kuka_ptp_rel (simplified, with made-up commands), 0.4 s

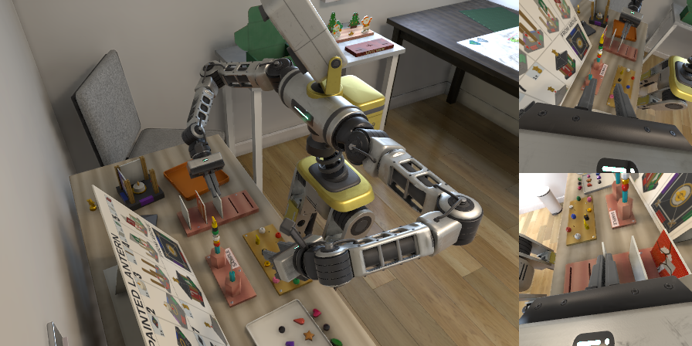R joints 64 60 -88 115 -63 37 -63, 367 -77 94, 0 82 -57, 100 0 0, 2. L joints 21 94 -19 97 -33 78 -80, 379 341 262, 13 -80 -58, -99 -16 0, 32. Torso joints 470. Base. Camera 678 885 1003, -34 -69 -64, -89 45 -1

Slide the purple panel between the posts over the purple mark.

R: PTP_REL {A1 2.06, A2 1.30, A3 0.15, A4 2.40, A5 -1.23, A6 -0.28, A7 4.16}
R: GRIP(0.0)
L: PTP_REL {A1 -0.01, A2 0.10, A3 -0.09, A4 0.02, A5 0.11, A6 -0.05, A7 -0.10}
